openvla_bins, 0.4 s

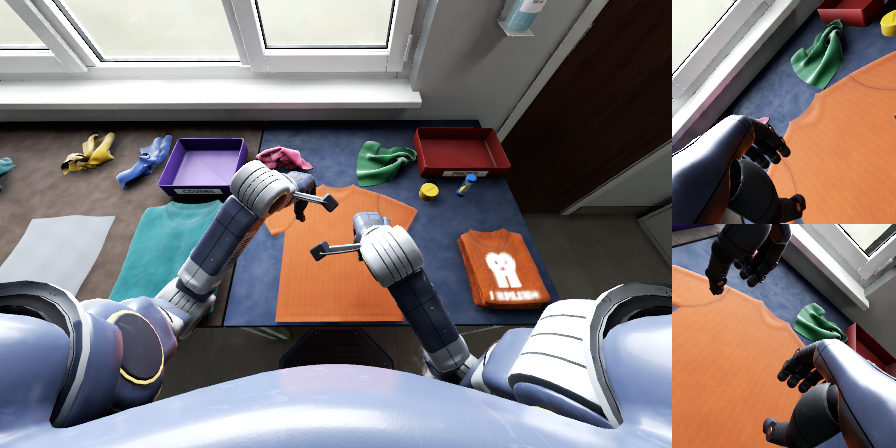R 57 49 572, 0 49 87, -4 -87 49, 44, tips 15 18 124, 21 77 125, 4 77 126, -12 78 122, -27 80 109. L -76 -42 603, -1 50 87, -24 84 -49, 45, tips 15 -17 124, 21 -77 125, 4 -77 125, -12 -78 122, -28 -80 110. Base. Head 0 60. Camera 666, 0 -50 -87

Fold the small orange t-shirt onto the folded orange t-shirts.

158 152 125 127 127 125 121 128 128 128 128 128 128 128 128 128 128 128 128 128 128 128 193 119 149 128 136 140 123 128 128 128 128 128 128 128 128 128 128 128 128 128 128 128 128 128 128 128 128
